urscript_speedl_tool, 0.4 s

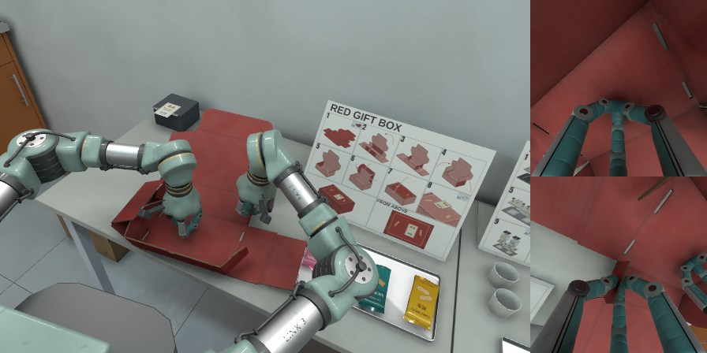R 2 672 611, -12 97 21, -95 -17 26, 0, tips 0 -9 146, 5 3 145, -4 3 146. L -163 731 584, 0 100 0, -91 0 42, 0, tips 0 4 144, 5 -4 145, -5 -4 145. Base. Camera 746, 4 67 74, 100 -6 0

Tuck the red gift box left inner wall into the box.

speedl(in_tool([0.075, 0.008, 0.010, 0.00, -0.41, -0.09]), a=5) # right
rq_move(180) # right
set_thumb([0.000, 0.000, 0.000]) # right
set_index([0.000, 0.000, 0.000]) # right
set_middle([0.000, 0.000, 0.000]) # right
speedl(in_tool([0.000, -0.002, 0.000, 0.00, 0.00, 0.00]), a=5) # left
rq_move(179) # left
set_thumb([0.000, 0.000, 0.000]) # left
set_index([0.000, 0.000, 0.000]) # left
set_middle([0.000, 0.000, 0.000]) # left
set_base([0.000, 0.000, 0.000])
